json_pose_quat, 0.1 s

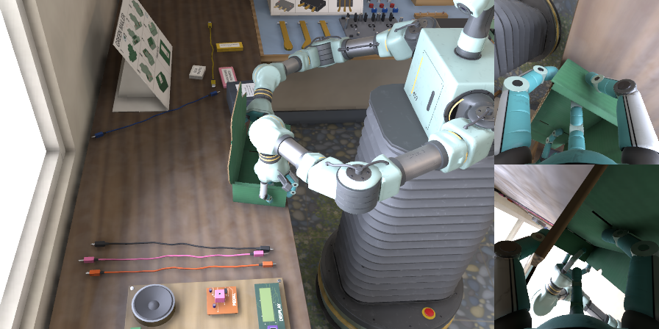R 558 -58 853, 21 85 -49, -98 19 -9, 80, tips 0 -48 147, 42 24 147, -41 24 147. L 514 135 844, -15 -5 -99, 62 78 -13, 30, tips 0 23 148, 34 -18 147, -6 -4 145. Base. Camera 692 1113 1892, -7 -72 -69, -100 7 3
{"right": {"position": [0.558, -0.058, 0.853], "rotation": [0.413, -0.567, 0.650, 0.290], "gripper": 0.080, "thumb": [0.000, -0.048, 0.147], "index": [0.042, 0.024, 0.147], "middle": [-0.041, 0.024, 0.147]}, "left": {"position": [0.514, 0.135, 0.844], "rotation": [0.063, -0.330, -0.941, 0.048], "gripper": 0.030, "thumb": [0.000, 0.023, 0.148], "index": [0.034, -0.018, 0.147], "middle": [-0.006, -0.004, 0.145]}, "base": [0.000, 0.000, 0.000]}

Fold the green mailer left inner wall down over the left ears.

{"right": {"position": [0.557, -0.056, 0.840], "rotation": [0.417, -0.565, 0.650, 0.291], "gripper": 0.101, "thumb": [0.000, -0.046, 0.146], "index": [0.075, 0.034, 0.142], "middle": [-0.042, 0.024, 0.147]}, "left": {"position": [0.515, 0.134, 0.844], "rotation": [0.063, -0.331, -0.940, 0.049], "gripper": 0.013, "thumb": [0.000, 0.010, 0.146], "index": [0.020, -0.016, 0.144], "middle": [0.005, 0.003, 0.137]}}
